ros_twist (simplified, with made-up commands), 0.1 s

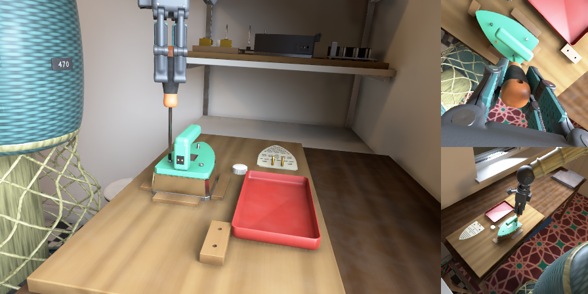R 545 -115 238, 0 0 -100, 51 -86 0, 31. Camera 798 -593 280, -29 90 -31, 94 32 5

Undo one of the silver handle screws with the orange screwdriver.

twist: {linear: {x: 0.003, y: 0.002, z: 0.000}, angular: {x: 0.02, y: -0.01, z: 2.09}}
gripper: {position: 0.026}
